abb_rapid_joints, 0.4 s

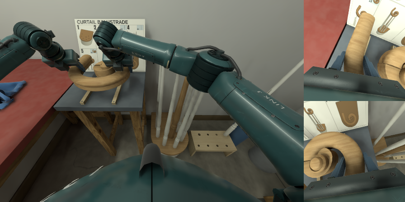R joints 92 -13 -80 57 -125 87 68, 582 134 770, 55 1 -83, 1 -100 0, 51. L joints 74 59 -57 94 62 -83 -142, 586 372 769, 55 8 -83, 16 -99 0, 52. Torso joints 297. Base. Head 0 46. Camera 111 1 1037, 70 0 -72, 0 -100 0
T_ROB_R: MoveAbsJ [92.3,-12.9,-80.1,57.5,-124.6,86.6,68.1], vmax, fine, tool0;
T_ROB_R: g_MoveTo 51.4;
T_ROB_L: MoveAbsJ [73.9,59.2,-56.9,94.5,61.5,-83.1,-141.7], vmax, fine, tool0;
T_ROB_L: g_MoveTo 52.1;
Set_torso [297.4];
Set_base [0.0,0.0,0.0];
Set_head [0.0,45.7];

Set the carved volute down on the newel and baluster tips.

T_ROB_R: MoveAbsJ [101.2,-10.5,-74.4,56.5,-119.4,92.6,62.8], vmax, fine, tool0;
T_ROB_R: g_MoveTo 41.6;
T_ROB_L: MoveAbsJ [85.3,52.6,-54.5,90.3,63.5,-95.5,-143.1], vmax, fine, tool0;
T_ROB_L: g_MoveTo 42.4;
Set_base [0.0,-0.1,0.0];
